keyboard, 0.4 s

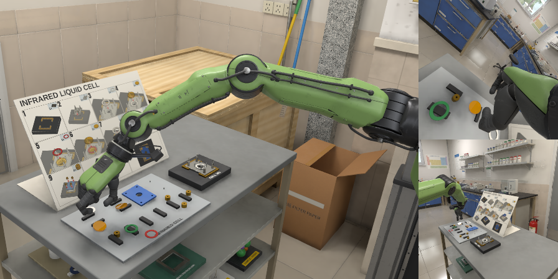R -225 600 844, -14 99 6, -63 -4 -78, 20, tips 16 22 107, 17 71 108, 6 43 74, -10 40 66. Base. Camera 658, 3 42 91, 100 -7 0

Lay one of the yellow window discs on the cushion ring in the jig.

> f18 w1 i3 q1 j2 z2 thumb 0 -1 0 index -1 2 0
